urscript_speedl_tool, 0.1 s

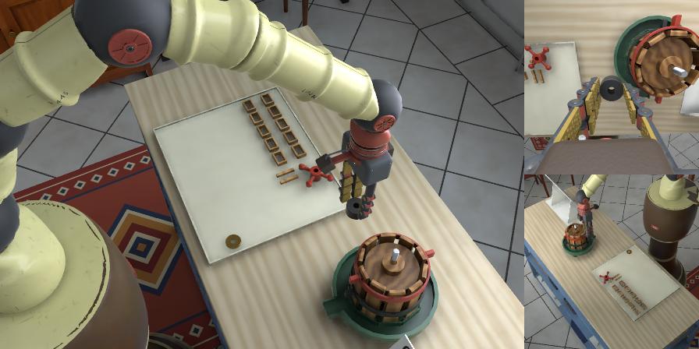R 143 919 598, -1 100 1, 40 1 -92, 37. Base. Camera 1163, -4 81 59, 100 5 0

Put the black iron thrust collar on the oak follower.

speedl(in_tool([0.039, 0.241, -0.076, 0.02, 0.03, 0.15]), a=5)
rq_move(202)
set_base([0.000, 0.000, 0.00])
